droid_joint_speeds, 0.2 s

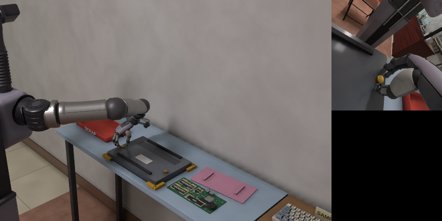R joints 99 55 58 76 132 90 52, 439 -269 45, 0 0 -100, -76 65 -1, 24, tips 12 22 104, 20 57 106, 5 58 106, -8 35 50. Torso joints 742. Base. Camera -874 -1254 991, 78 45 -43, 51 -86 3

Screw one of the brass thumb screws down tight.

[0.06, -0.41, -0.11, 0.09, -0.70, 0.49, -1.45, 0.70, 0.000, 0.000, 0.000, 0.000, 0.000, 0.000, 0.000, 0.000, 0.000, 0.000, -0.002, 0.011, 0.000, 0.000, 0.000, 0.00]
